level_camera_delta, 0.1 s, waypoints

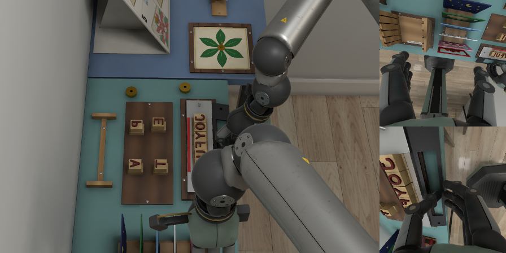R 156 1204 735, -23 97 0, 97 23 2, 2, tips 0 -11 145, 23 9 147, 0 9 147, -23 9 147. L 77 963 397, 0 100 0, -9 0 100, 126, tips 0 76 145, 23 -74 147, 0 -74 147, -23 -74 147. Base. Camera 1214, 4 84 55, 100 -5 0

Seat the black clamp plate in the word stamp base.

R501501485500500500498t500506498i500497499m500497499r500497499 L500500500500500500500 B500500500
